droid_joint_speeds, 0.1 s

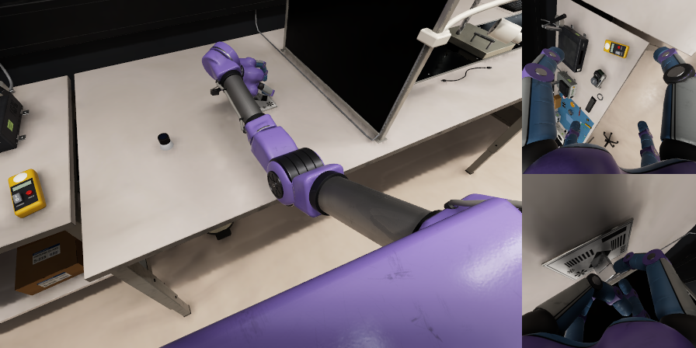R joints 50 -7 51 -15 -93 88, 849 -330 44, 40 -58 -71, 40 -59 70, 0, tips 0 34 121, 25 0 167, 0 42 179, -25 0 167. L joints 24 117 134 -111 87 -88, 473 416 362, 53 19 -82, -18 -93 -33, 195, tips 0 110 179, 110 0 179, 0 -110 179, -110 0 179. Camera 89 -28 601, 56 -23 -80, -38 -93 0

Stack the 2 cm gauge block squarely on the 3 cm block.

[-0.01, 0.00, 0.00, -0.01, 0.02, 0.00, 1.00, 0.000, 0.000, 0.000, 0.000, 0.000, 0.000, 0.000, 0.000, 0.000, 0.000, 0.000, 0.000, 0.00, 0.00, 0.00, 0.00, 0.01, 0.00, 0.00, 0.000, 0.000, 0.000, 0.000, 0.000, 0.000, 0.000, 0.000, 0.000, 0.000, 0.000, 0.000]
